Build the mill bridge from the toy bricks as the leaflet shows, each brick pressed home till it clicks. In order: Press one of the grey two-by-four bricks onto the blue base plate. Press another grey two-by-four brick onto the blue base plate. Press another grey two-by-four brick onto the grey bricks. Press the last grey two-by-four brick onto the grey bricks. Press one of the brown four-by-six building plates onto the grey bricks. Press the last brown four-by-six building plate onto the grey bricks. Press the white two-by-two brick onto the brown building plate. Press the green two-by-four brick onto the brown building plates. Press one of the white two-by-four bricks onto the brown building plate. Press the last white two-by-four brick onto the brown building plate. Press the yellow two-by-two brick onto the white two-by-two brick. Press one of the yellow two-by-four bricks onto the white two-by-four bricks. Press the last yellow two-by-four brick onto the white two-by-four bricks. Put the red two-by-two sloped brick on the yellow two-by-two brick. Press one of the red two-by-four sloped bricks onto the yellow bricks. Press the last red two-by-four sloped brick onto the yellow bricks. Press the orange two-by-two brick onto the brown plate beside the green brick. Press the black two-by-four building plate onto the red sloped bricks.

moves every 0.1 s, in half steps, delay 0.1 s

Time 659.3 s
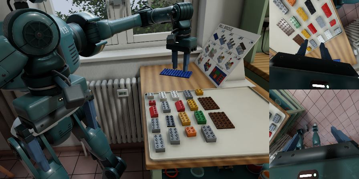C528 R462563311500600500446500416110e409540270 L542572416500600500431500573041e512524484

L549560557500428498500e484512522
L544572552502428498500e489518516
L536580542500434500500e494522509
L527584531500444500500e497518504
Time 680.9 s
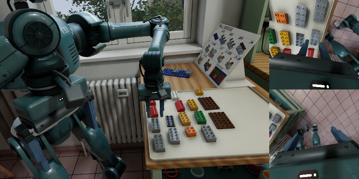C528 R462563311500600500446500416110e409540270 L510602380500600501400500503036e524533452

L502504500
L502502500
hold
hold
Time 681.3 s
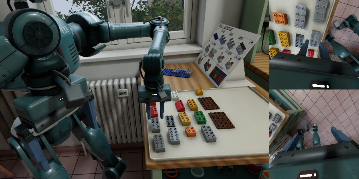C528 R462563311500600500446500416110e409540270 L510603380500600500400500503036e524533452

hold
hold
L498514500
L496530499500498500500
L498538498
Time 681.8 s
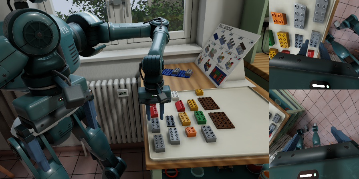C528 R462563311500600500446500416110e409540270 L509606380500600500400500503036e524534452

L500538498
L500528500
L500518502
hold
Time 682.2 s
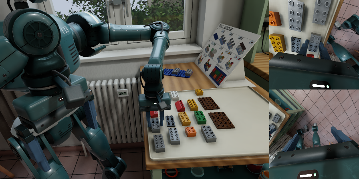C528 R462563311500600500446500416110e409540270 L509613380500600500400500502036e524538451

hold
L500500500500500500464
hold
hold
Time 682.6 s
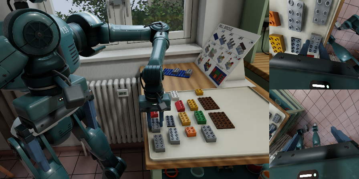C528 R462563311500600500446500416110e409540270 L509613380500600500400500502031e524538451

hold
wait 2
L500484500
L500468500
L501454508
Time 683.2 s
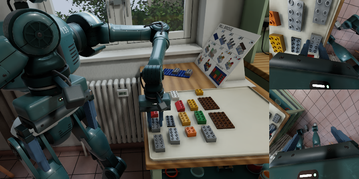C528 R462563311500600500446500416110e409540270 L509612380500600500400500502030e524538451

L504448523500502500500
L510454550
L515468580500504502500
L521482597500508502500
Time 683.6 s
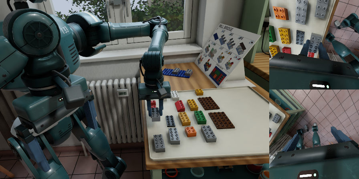C528 R462563311500600500446500416110e409540270 L511602386500600500400500503030e523533459

L520492601502510500500e457488600
L520496601502510500500
L520498601500510500500
L520500601500512500500
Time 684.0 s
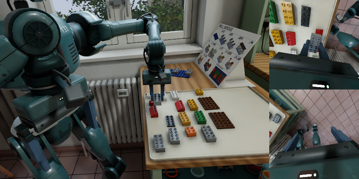C528 R462563311500600500446500416110e409540270 L516599407500600500401500510030e513531482

L520500599502512500500
L520498599502512500500
L522498599500510500500
L522500601500510500500e420504554
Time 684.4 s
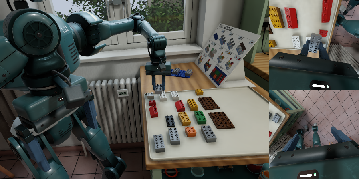C528 R462563311500600500446500416110e409540270 L520598430500600500402500519030e497531500

L520500601502512500500e422506546
L520498599502512500500e429506537
L520498599500512500500e435504528
L522500601500512500500e439502524
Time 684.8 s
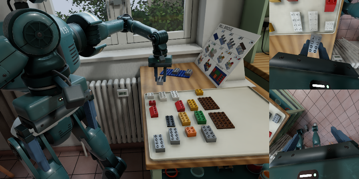C528 R462563311500600500446500416110e409540270 L525598452500600500404500527030e480532511

L522500601500512500500e448500518
L520498599500512500500e453502515
L520498599502510500500e464502510
L522498599502510500500e475504506
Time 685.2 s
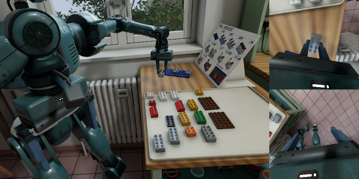C528 R462563311500600500446500416110e409540270 L531598477500600499407500537030e466532516

L522500599500512500500
L520500601500512498500
L520502601502512498500
L522506599502510500500e504500499
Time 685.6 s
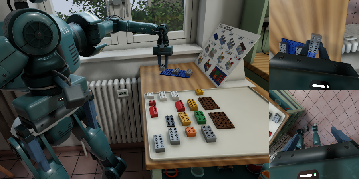C528 R462563311500600500446500416110e409540270 L535598496500600499410500543030e463532517

L521512593500506500500e509504497
L517522572e515508496
L511528546502502498500
L506524523
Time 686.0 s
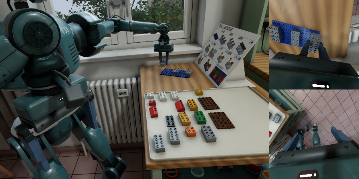C528 R462563311500600500446500416110e409540270 L539600516499600499412500548030e465533516

L503518507
L500512500
L500508498
hold
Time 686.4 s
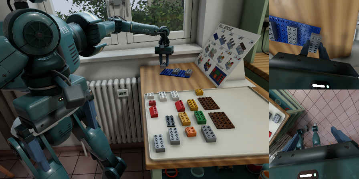C528 R462563311500600500446500416110e409540270 L540605519500600500412500548030e467533516

L500502500
hold
hold
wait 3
L502514500
